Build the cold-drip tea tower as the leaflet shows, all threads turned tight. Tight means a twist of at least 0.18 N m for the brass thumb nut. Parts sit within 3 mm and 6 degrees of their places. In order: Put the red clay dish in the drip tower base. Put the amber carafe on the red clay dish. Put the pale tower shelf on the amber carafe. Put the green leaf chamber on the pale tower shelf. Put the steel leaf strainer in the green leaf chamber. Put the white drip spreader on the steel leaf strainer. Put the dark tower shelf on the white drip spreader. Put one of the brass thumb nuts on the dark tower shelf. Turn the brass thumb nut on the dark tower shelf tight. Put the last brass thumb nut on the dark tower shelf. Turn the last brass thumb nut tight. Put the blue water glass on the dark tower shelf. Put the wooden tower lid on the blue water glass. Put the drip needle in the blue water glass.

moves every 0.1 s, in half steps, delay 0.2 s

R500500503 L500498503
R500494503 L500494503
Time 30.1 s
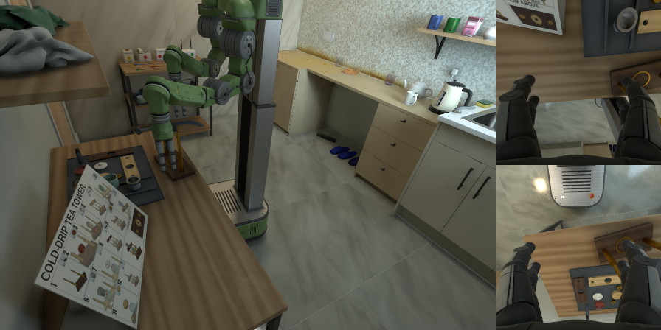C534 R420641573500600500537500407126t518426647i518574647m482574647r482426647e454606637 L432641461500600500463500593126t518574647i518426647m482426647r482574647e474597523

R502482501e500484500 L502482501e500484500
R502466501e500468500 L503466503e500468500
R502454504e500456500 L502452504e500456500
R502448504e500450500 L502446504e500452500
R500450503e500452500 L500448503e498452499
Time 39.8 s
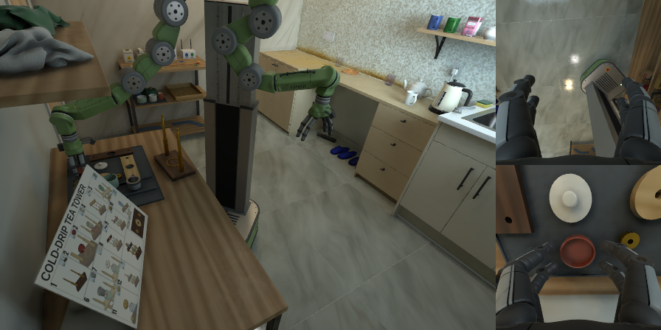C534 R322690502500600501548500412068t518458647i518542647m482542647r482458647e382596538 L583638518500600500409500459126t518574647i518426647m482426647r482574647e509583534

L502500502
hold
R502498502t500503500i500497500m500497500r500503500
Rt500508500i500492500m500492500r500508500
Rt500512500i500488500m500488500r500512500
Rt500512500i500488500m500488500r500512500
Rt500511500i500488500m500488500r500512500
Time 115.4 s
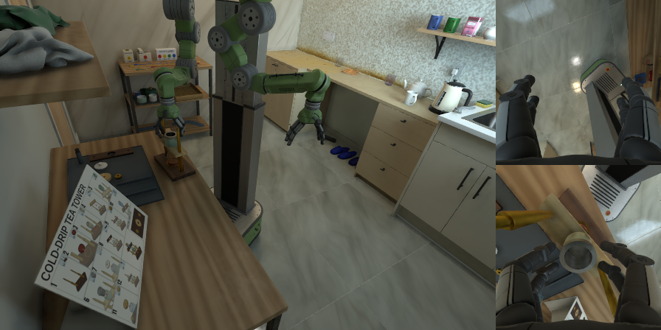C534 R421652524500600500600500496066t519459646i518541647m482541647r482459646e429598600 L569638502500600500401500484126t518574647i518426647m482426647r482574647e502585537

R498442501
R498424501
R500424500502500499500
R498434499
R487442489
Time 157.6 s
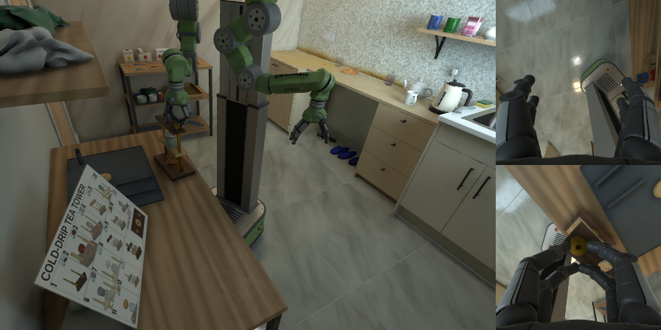C534 R434632513499600500401499513021t518482646i518519646m482506641r482494641e433587587 L575638505500600500401500484126t518574647i518426647m482426647r482574647e507586540

hold
R500500500
hold
hold
hold
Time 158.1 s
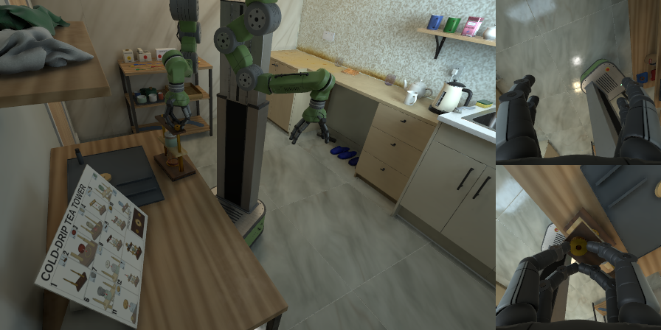C534 R434632513499600500401499513021t518483646i518519646m482506641r482494641e433587587 L575638505500600500401500484126t518574647i518426647m482426647r482574647e507586540

hold
hold
R500500500500506500500
R504500499500534500500
R508500498500566500500
R511500495499592498500
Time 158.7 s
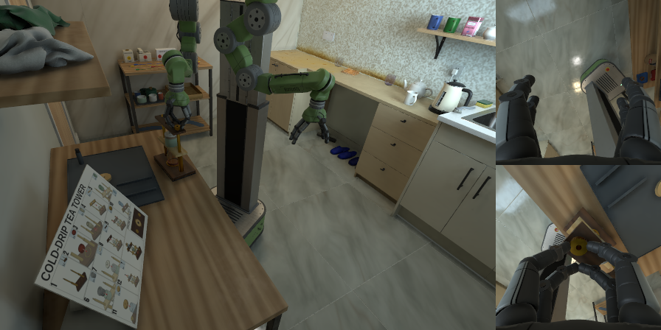C534 R434632513499600500402499518021t518482646i518519646m482506641r482494641e433588587 L575638505500600500401500484126t518574647i518426647m482426647r482574647e507586540

R510502491498606499500
R509502487498614501500e501514483
R506500486500616500500e501502483
R502500485500614500500e501500483
R500502484498616501500e501500483
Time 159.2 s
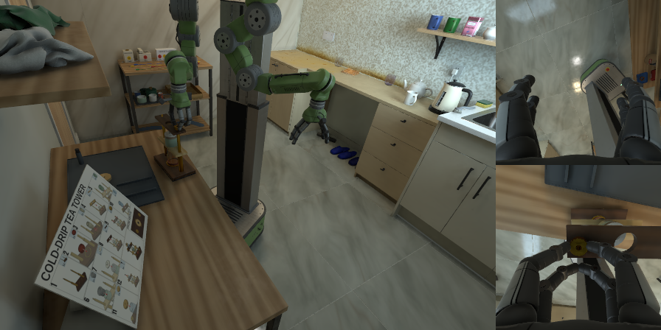C534 R437632510499600500454499589021t518482646i518519646m482506641r482494641e433591583 L575638505500600500401500484126t518574647i518426647m482426647r482574647e507586540

R496500485498616501500e500500485
R492500488498614499500e500498485
R488500489498616499500e499500490
R485500492498616501500e500500492
R484500494498614501500e498502494
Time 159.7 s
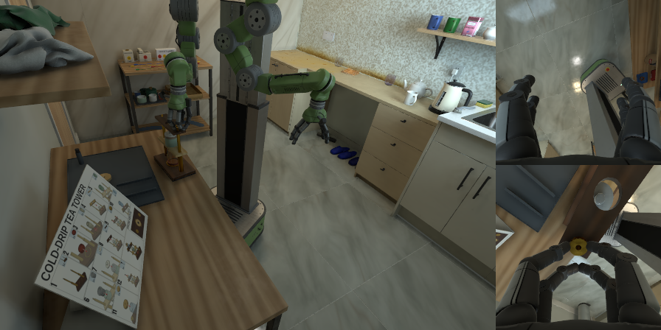C534 R437632506499600500556500583021t518482646i518519646m482506641r482494641e434591579 L575638505500600500401500484126t518574647i518426647m482426647r482574647e507586540

R482500497498616501500e499502496
R482500501498616501500e498502501
R483500505498616501500e499502504
R484500509498614501500e498502507
R485500513498616501500e499502511
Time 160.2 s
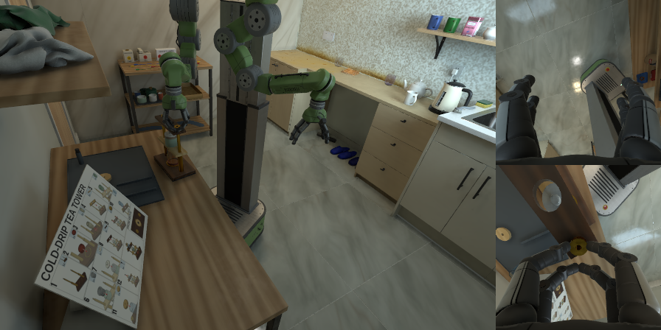C534 R433632504499600500600501490021t518482646i518519646m482506641r482494641e433591578 L575638505500600500401500484126t518574647i518426647m482426647r482574647e507587540

R487500514498616501500e499500513
R490500517498614501500e500498515
R493500519498614501500e501502516
R497500519498616501500e501504516
R502500520498616501500e501502516
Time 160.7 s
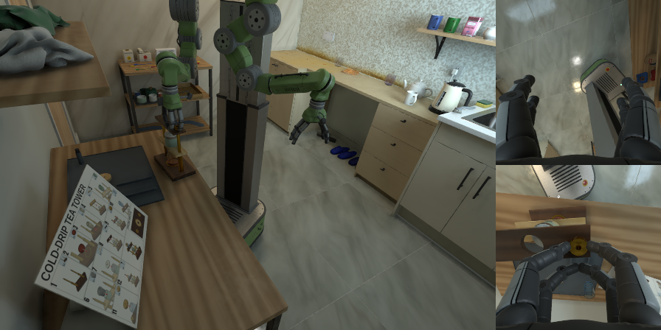C534 R429632507499600500539501408021t518482646i518519646m482506641r482494641e433592581 L575638505500600500401500484126t518574647i518426647m482426647r482574647e507586540

R503500518498612499500e501508512 Le500498500
R506500515498600499500
R508500512500582500500
R504500507500550500500
hold
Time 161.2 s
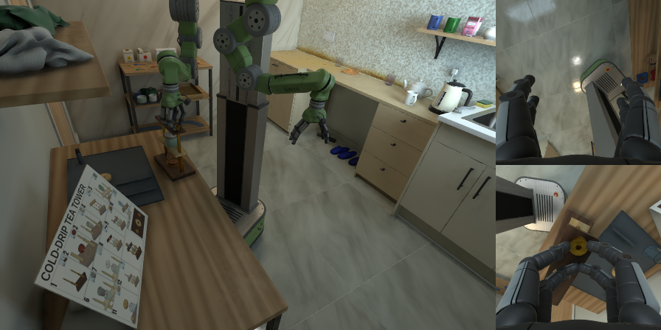C534 R430632511499600500444499417021t518482646i518519646m482506641r482494641e433594584 L575638505500600500401500484126t518574647i518426647m482426647r482574647e507586540

R501500502
hold
Rt500511496i500482493m500494497r500506497
Rt500504499i500494498m500498499r500502499
R500500500500498500500t500499500i500501500m500501500r500499500
R500500500500494500500t500499500i500501500m500501500r500499500
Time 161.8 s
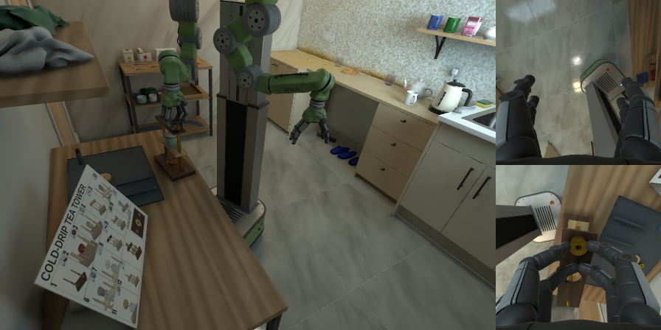C534 R430632511499600500433499426021t518482646i518519646m482506642r482494642e433595584 L575638505500600500401500484126t518574647i518426647m482426647r482574647e507586540

R498500501500488500500t500498500i500502500m500502500r500498500
R497500497500466500500t500498500i500502500m500502500r500498500
R496500493500440500500t500494500i500505500m500508502r500492502
R495500489500414500500t500495500i500505500m500513503r500487503
R494500487500396500500i500503500m500514504r500486504
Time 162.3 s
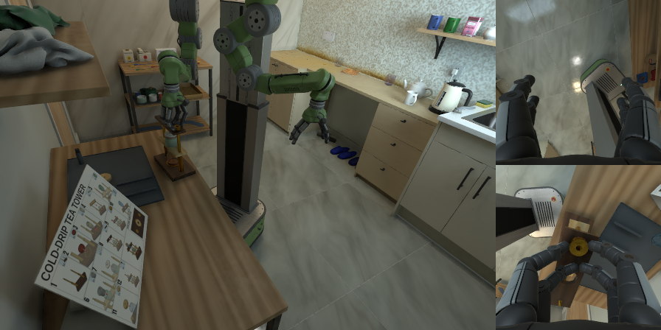C534 R430632510499600500454500411029t518478646i518523646m482510642r482490642e433594584 L575638505500600500401500484126t518574647i518426647m482426647r482574647e507586540

R498498486500388500500m500511503r500489503e500476492
R502498485500386500500
R506500486500384500500m500504501r500496501
R509502487500386500500
R512498490500386500500
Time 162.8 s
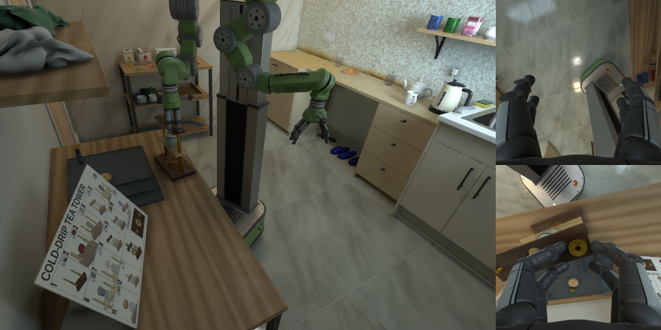C534 R430633506500600500552500415035t518475646i518526646m482525646r482476646e433588581 L575638505500600500401500484126t518574647i518426647m482426647r482574647e507585540

R514498492500386500500
R515498496500386500500
R516498499500384500500e502492499
R518500503500384500500e502498501
R517500508500386500500e501502504
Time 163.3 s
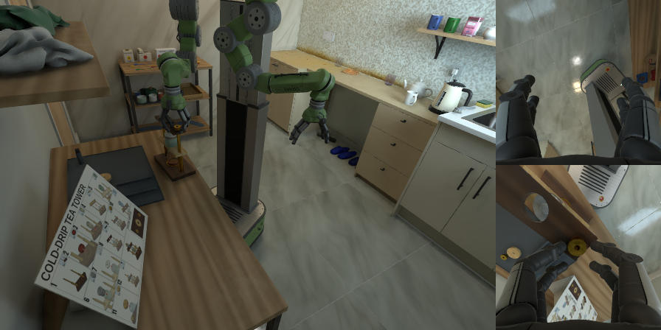C534 R434632504500600500600500505035t518475646i518526646m482526647r482474647e433584580 L575638505500600500401500484126t518574647i518426647m482426647r482574647e507586540

R513500511500386500500e502502508
R512500513500384500500e501500510
R511498516500386500500e501500512
R507498519500386500500e499504513
R504500520500384500500e500504515
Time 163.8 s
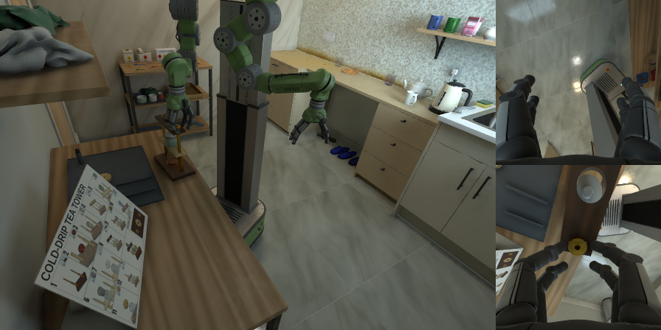C534 R438632506500600500544500590035t518475646i518526646m482526647r482474647e433585582 L575638505500600500401500484126t518574647i518426647m482426647r482574647e507585540

R499500519500384500500e498500515
R495500518500384500500e498500515
R490500517500386500500e499502513
R488500516500386500500e499502513
R487498512500384500500e499502511
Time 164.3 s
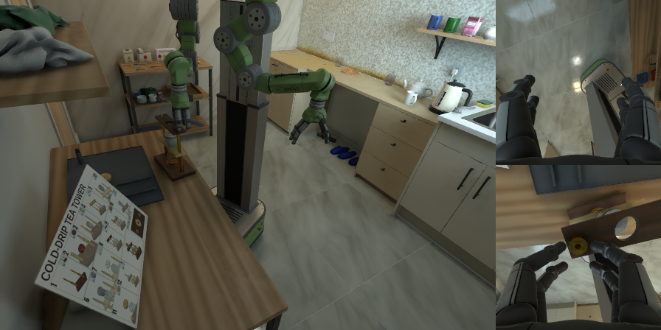C534 R437632511500600500442500582035t518475646i518526646m482526647r482474647e433585586 L575638505500600500401500484126t518574647i518426647m482426647r482574647e507586540

R484500509500384500500e500500506
R483500505500386500500e499500504
R484500502500398500500e501496502
R488500501500416500500
R492500500500452500500
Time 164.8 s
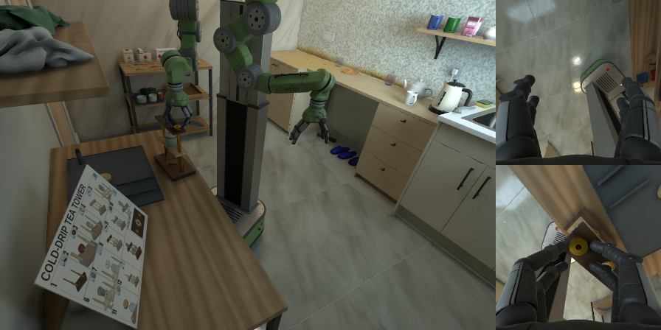C534 R433632513500600500400500492035t518475646i518526646m482526647r482474647e433585588 L575638505500600500401500484126t518574647i518426647m482426647r482574647e507586540

hold
R501498502501498502500
R501498502
R501500502500500500500
hold
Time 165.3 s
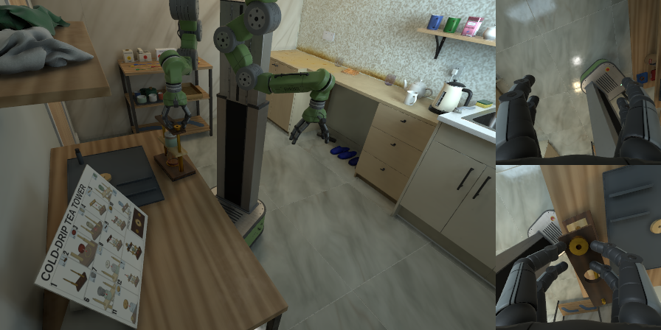C534 R432632513500600501404500471035t518475646i518526646m482526647r482474647e433584588 L575638505500600500401500484126t518574647i518426647m482426647r482574647e507585540

R498498501t500503500i500497500m500497500r500503500
Rt500508500i500492500m500492500r500508500
R498498499t500509500i500491500m500491500r500509500
R500498500500502500500t500504499i500494499m500494499r500506499
R500498500500504500500t500507497i500489496m500489496r500511496
R500498500500504500500t500511496i500484494m500485494r500515494
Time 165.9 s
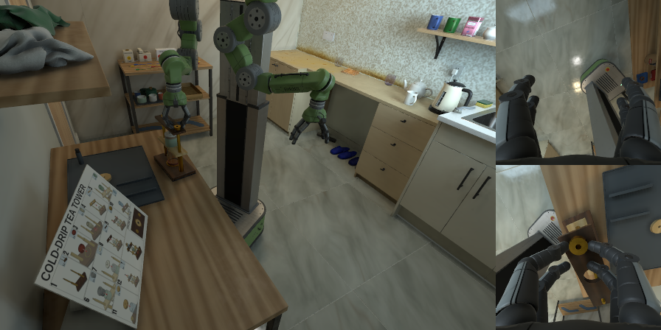C534 R432632513500600501404500471023t518481647i518520647m482519647r482481647e433584588 L575638505500600500401500484126t518574647i518426647m482426647r482574647e507585540

R501498502500510500500m500488495r500512495
R505498503498534501500t500512496i500484494m500491497r500509497
R509498502498560501500
R513498501500586500500m500496499r500504499
R516498498500604500500
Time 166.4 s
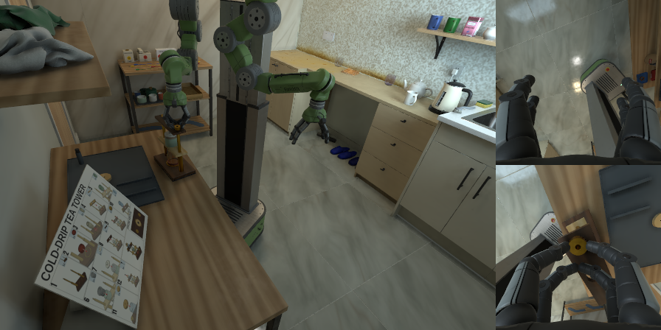C534 R433632513500600500401500490021t518482646i518518646m482506642r482494642e433585588 L575638505500600500401500484126t518574647i518426647m482426647r482574647e507585540

R515500494498612501500
R514500492498616501500
R511498488500616500500
R508498485500616500500e501510481
R504498484500616500500e501502483
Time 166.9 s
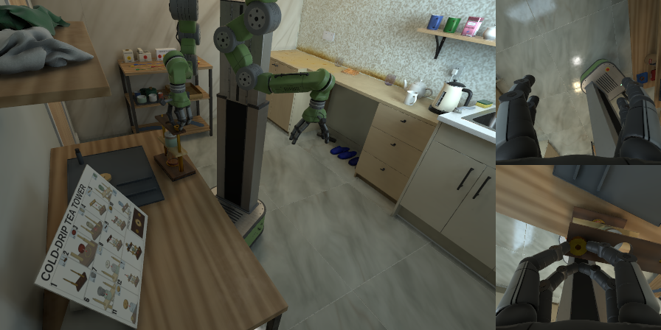C534 R437632511500600500436500577021t518482646i518519646m482506642r482494642e433591584 L575638505500600500401500484126t518574647i518426647m482426647r482574647e507585540

R502498485500614500500e501500481
R498498484498614501500e499500484
R494498485498616501500e500500485
R490498486500616500500e500500485
R487498489500616500500e499498488
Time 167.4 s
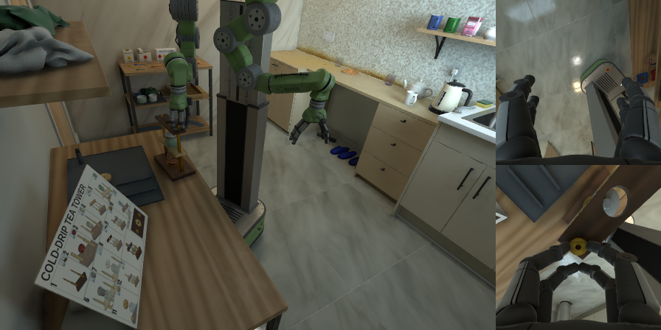C534 R438632507500600500537500593021t518482646i518519646m482506642r482494642e434592580 L575638505500600500401500484126t518574647i518426647m482426647r482574647e507586540

R485498492500616500500e498498492
R484498496500614500500e498500494
R483498499501614502500e497500497
R482498503501616502500e498498501
R483498507498616501500e498498507
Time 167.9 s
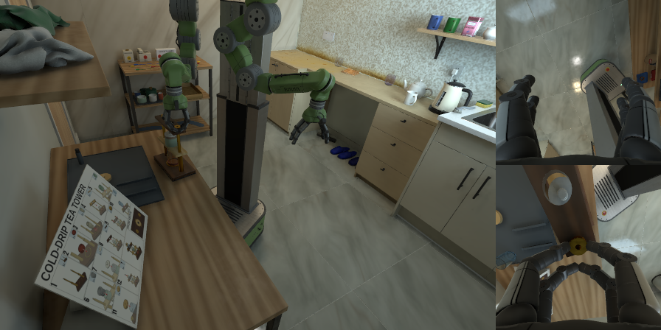C534 R434632504500600501599499512021t518482646i518519646m482506642r482494642e433592577 L575638505500600500401500484126t518574647i518426647m482426647r482574647e507586540

R484498511498616501500e499502511
R487498512500616500500e498502509
R490498515500614500500e499500511
R492498517500614500500e500498515
R495500518500616500500e501498516
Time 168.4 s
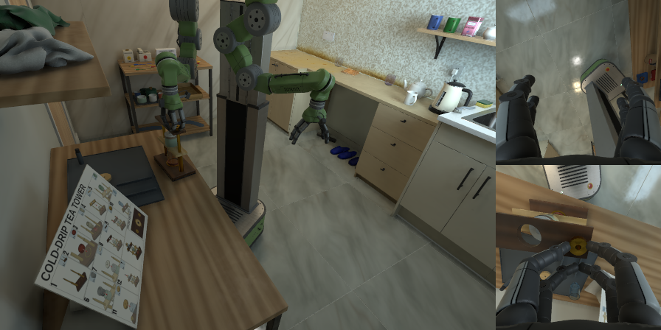C534 R430632506500600500557500418021t518482646i518518646m482506642r482494642e433592580 L575638505500600500401500484126t518574647i518426647m482426647r482574647e507586540

R499498519500616500500e501500516
R504498520500614500500e501502516
R504500515500600500500e502506514
R506498513500582500500
R504498507500548500500
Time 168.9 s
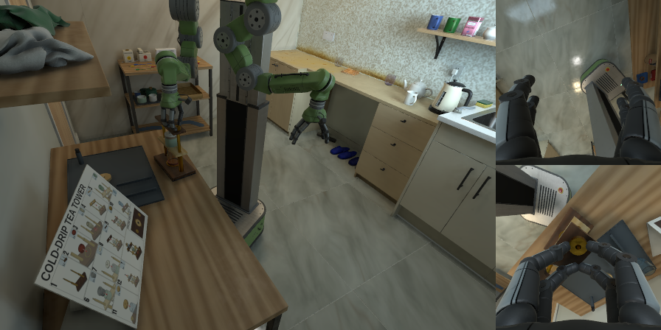C534 R429632510500600500457500410021t518482646i518519646m482506642r482494642e433592584 L575638505500600500401500484126t518574647i518426647m482426647r482574647e507586540

R501498504500518500500
hold
hold
hold
hold
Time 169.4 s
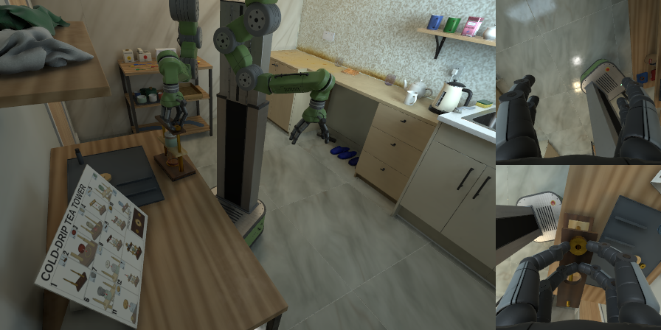C534 R430632511500600501433500426021t518482646i518519646m482506642r482494642e433593584 L575638505500600500401500484126t518574647i518426647m482426647r482574647e507586540

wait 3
Rt500506498i499492497m500498499r500502499
R499498502500498500500t500501500i500499500m500499500r500501500
R499498502500496500500t500499500i500501500m500501500r500499500
R498498501500490500500t500498500i500501500m500502500r500498500
R497498497500466500500t500498500i500502500m500503500r500497500
R495498495500440500500t500497500i500502500m500503500r500497500
R495500491500414500500t500494500i500507500m500512502r500488502
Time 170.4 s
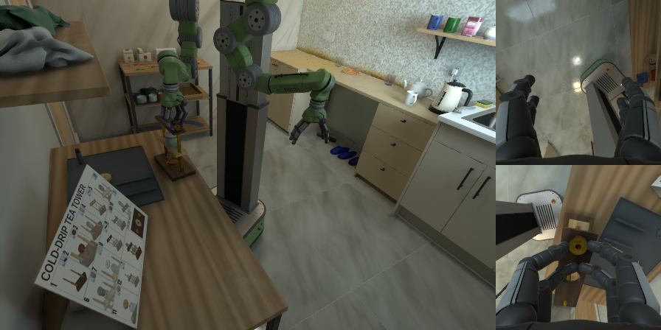C534 R430632511500600501442500418026t518479647i518521647m482508643r482492643e433593584 L575638505500600500401500484126t518574647i518426647m482426647r482574647e507586540

R496500487500396500500m500514503r500486503
R499500484500388500500t500497500m500513503r500487503
R504498484500384500500i500501500m500508502r500492502
R506498486498384501500i500499500r500495501e500476494
R509500487498386501500m500502501 Le500502500
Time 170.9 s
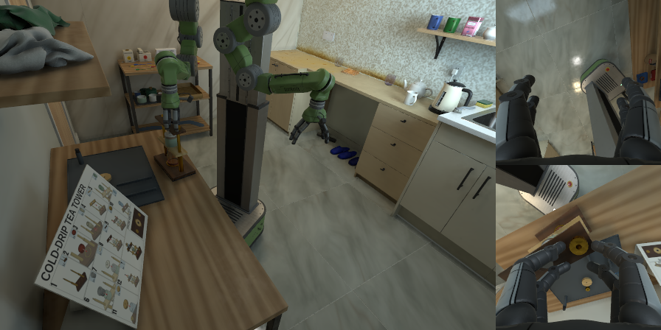C534 R429632507499600500532501405038t518474647i518527647m482523646r482477646e433588581 L575638505500600500401500484126t518574647i518426647m482426647r482574647e507586540

R512500490500386500500
R515500494500386500500m500501500
R515498496500386500500e501500498
R516500499500386500500e501506498
R517498501500386500500e502504501
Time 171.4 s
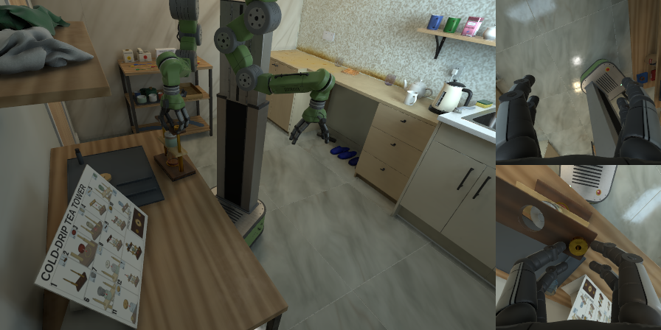C534 R433632504500600499598500483037t518474647i518526647m482525646r482474646e433584580 L575638505500600500401500484126t518574647i518426647m482426647r482574647e507587540

R516498506500386500500e502500506
R515500510501386502500e500500508
R512500513501384502500e501502512
R509498516500384500500e500502515
R507498519500386500500e501502516
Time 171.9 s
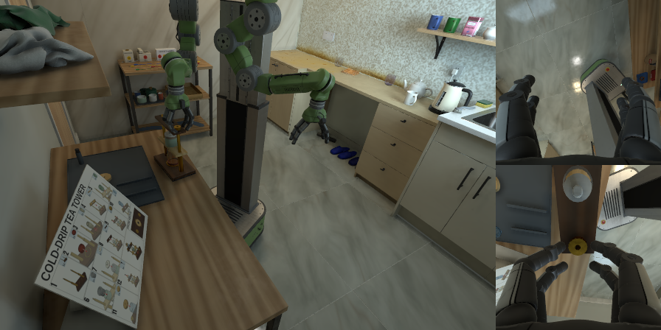C534 R437632506500600499563501578037t518474647i518526647m482526646r482474646e433585582 L575638505500600500401500484126t518574647i518426647m482426647r482574647e507587540

R503500518500386500500e501502516
R499500519501386502500e500502515
R495500518501386502500e498502515
R492500517500386500500e498500515
R490500515500386500500e499500513
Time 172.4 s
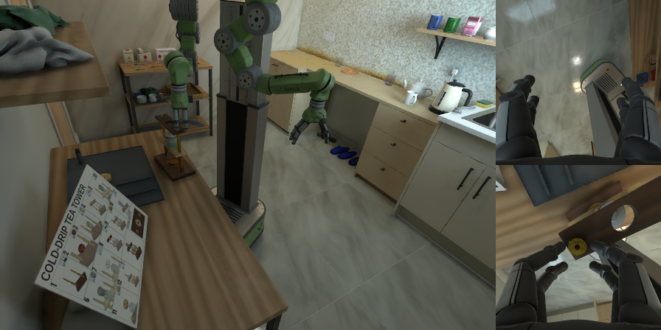C534 R438632510500600499462501593037t518474647i518526647m482526646r482474646e433585586 L575638505500600500401500484126t518574647i518426647m482426647r482574647e507587540

R487498512501386502500e499502511
R484500511501384502500e500502506
R483500507501388502500e499498504
R484500502501400502500e501498502
R488500501500418500500e499500498
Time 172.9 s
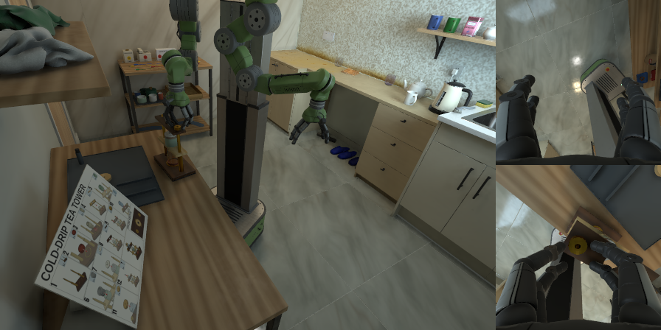C534 R434632513500600499401500512037t518474647i518526647m482526646r482474646e433585589 L575638505500600500401500484126t518574647i518426647m482426647r482574647e507587540

R492500500500450500500
hold
hold
hold
hold
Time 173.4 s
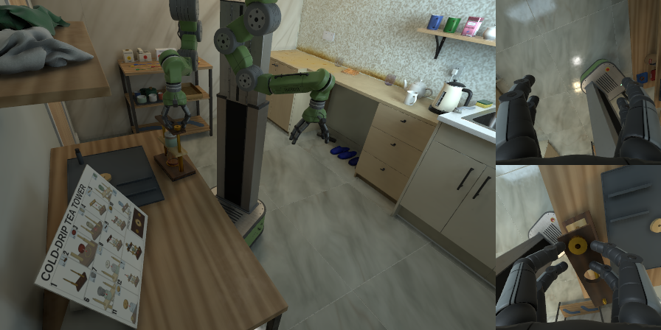C534 R432632513500600499404500473037t518474647i518526647m482526646r482474646e433585589 L575638505500600500401500484126t518574647i518426647m482426647r482574647e507587540

hold
R501500502
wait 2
R500500500
hold
Rt500504500i500497500m500498500r500502500
Rt500509500i500492500m500492500r500508500
R500500500t500512500i500488500m500489500r500511500
R500500500500502500500t500503499i500496499m500496499r500503499
Rt500506497i500492497m500493497r500507497
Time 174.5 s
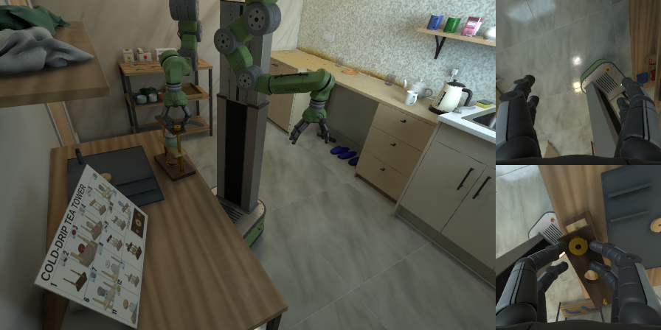C534 R432632513500600499404500473026t518479647i518522647m482522646r482478646e433585589 L575638505500600500401500484126t518574647i518426647m482426647r482574647e507587540

R501500502500504500500t500510495i500486494m500489495r500511495
R501500502500510500500t500511496i500484494m500488496r500513496
R504498501500534500500t500512496i500483494m500490497r500510497
R509498502500560500500
R513498501500586500500
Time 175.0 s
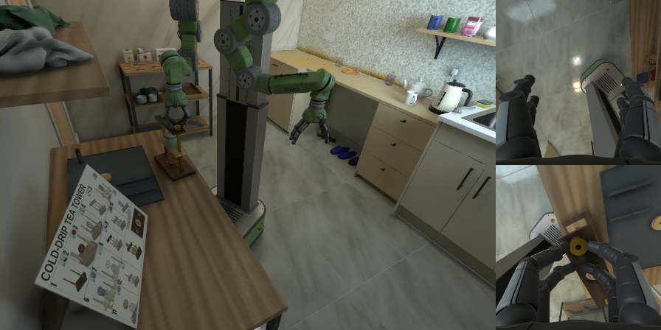C534 R433633513500600500402500481021t518481646i518519646m482508642r482492642e433586588 L575638505500600500401500484126t518574647i518426647m482426647r482574647e507587540

R516498498499604498500
R515500494498612499500
R514500492500614500500
R511498488500616500500
R508498485499616498500e501510483
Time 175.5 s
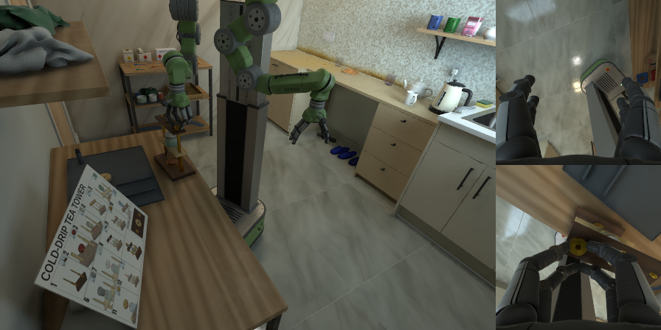C534 R436633512500600499423500563021t518482646i518519646m482506642r482493642e433591585 L575638505500600500401500484126t518574647i518426647m482426647r482574647e507587540

R506498484499614498500e502500485
R502500485500614500500e501498483
R498500484500614500500e501498483
R494498485500616500500e500500485
R490498488498616501500e501500489
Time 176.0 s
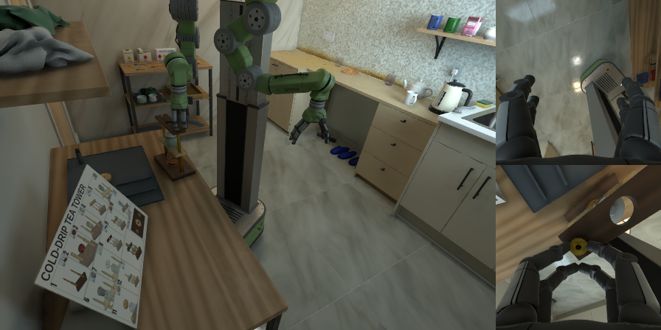C534 R438633507500600500518500598021t518482646i518519646m482506642r482493642e434592580 L575638505500600500401500484126t518574647i518426647m482426647r482574647e507587540

R488500489498614501500e500500492
R485498492499614498500e500500492
R484498496499616498500e498502494
R483500499500616500500e498502499
R484500502500614500500e499498502
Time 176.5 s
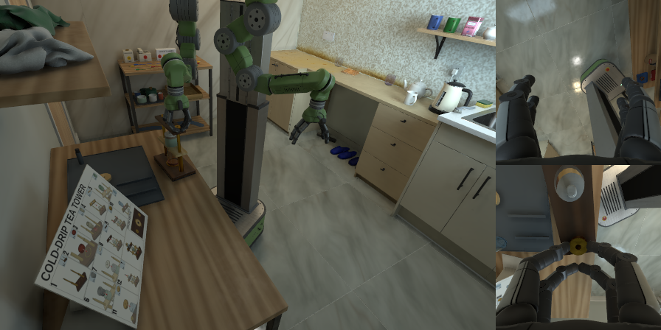C534 R435633504500600500595500531021t518482646i518519646m482506642r482493642e433592578 L575638505500600500401500484126t518574647i518426647m482426647r482574647e507587540

R483498507500614500500e498500507
R484498511500614500500e498502509
R487500512500616500500e499502511
R490500515500616500500e500500515
R492498517498616499500e501500518
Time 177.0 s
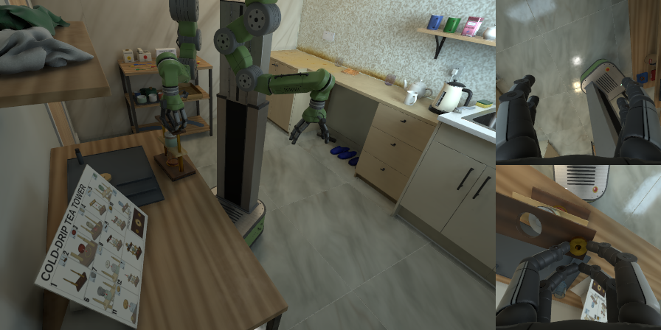C534 R430633505500600500574500432021t518482646i518519646m482506642r482493642e433593579 L575638505500600500401500484126t518574647i518426647m482426647r482574647e507587540

R497500518498614499500e501502516
R499500519500614500500e501502516
R503498518500612500500e502502516
R506500515499602498500
R506500513499584498500
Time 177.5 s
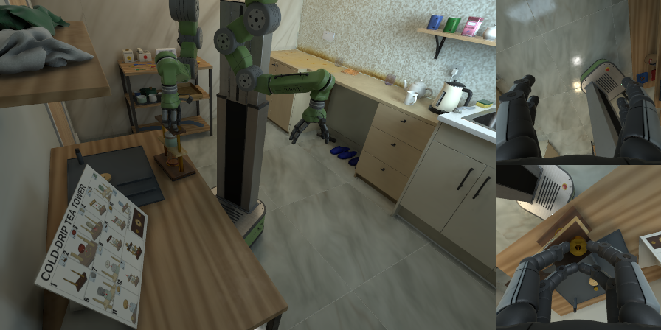C534 R429633509500600499476499403021t518482646i518519646m482506642r482493642e433593584 L575638505500600500401500484126t518574647i518426647m482426647r482574647e507587540

R504498507500548500500
R503498503500518500500
R501500502
hold
R500498500500498500500t501509497i499488496m500498499r500502499
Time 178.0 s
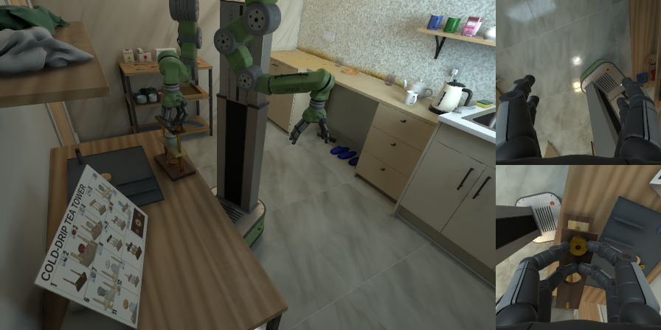C534 R430633511500600499432500427021t518482646i518519646m482506642r482493642e433595585 L575638505500600500401500484126t518574647i518426647m482426647r482574647e507587540

Rt500503499i500496499m500499500r500501500
R500500500500498500500t500499500i500501500m500501500r500499500
R498500501500494500500t500499500i500501500
R498500501500488500500t500498500i500502500m500502500r500498500
R498500499500468500500t500498500i500502500m500503500r500497500
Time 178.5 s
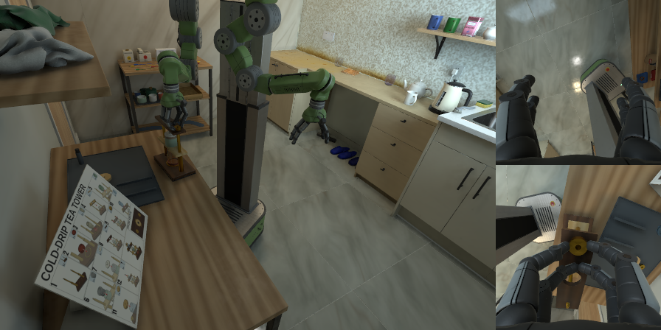C534 R430633511500600500434500425024t518480647i518520647m482507642r482492642e433595584 L575638505500600500401500484126t518574647i518426647m482426647r482574647e507587540

R494500493500442500500t500495500i500506500m500509502r500491502
R495498489500414500500t500495500i500507500m500513503r500487503
R496498487500394500500i500505500m500513503r500487503
R500500485500388500500i500501500m500510503r500490503e499474490 Le500502500
R502500485500386500500m500506502
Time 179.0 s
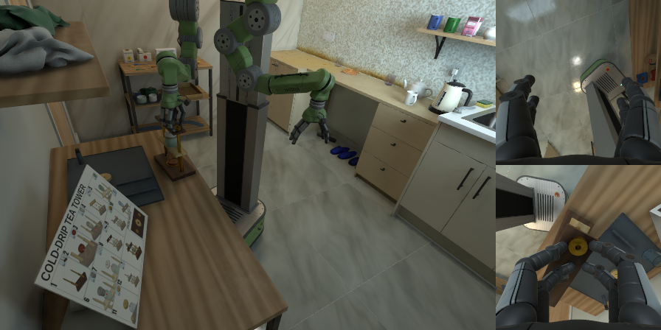C534 R429633509500600500480500402036t518475647i518527647m482517644r482483644e433592583 L575638505500600500401500484126t518574647i518426647m482426647r482574647e507587540

R506500486500386500500m500504501r500497501
R509500487500386500500i500499500r500498500
R511498488500386500500
R512498492498386501500r500499500
R515500496498386501500
